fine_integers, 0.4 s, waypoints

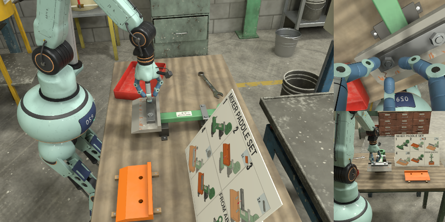R 364 -16 139, 0 1 -100, -66 -75 -1, 32, tips 0 -24 146, 21 12 146, -21 12 146. Base. Camera 683 -880 783, -22 75 -62, 97 24 -4
36442,-1615,13861,-29321,11114,20,3218,0,-2427,14649,2089,1184,14631,-2082,1190,14632,0,0,0

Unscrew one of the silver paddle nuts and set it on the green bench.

36476,-1616,11453,-29319,11114,11,3270,0,-2488,14687,2112,1177,14700,-2105,1181,14700,2,1,0
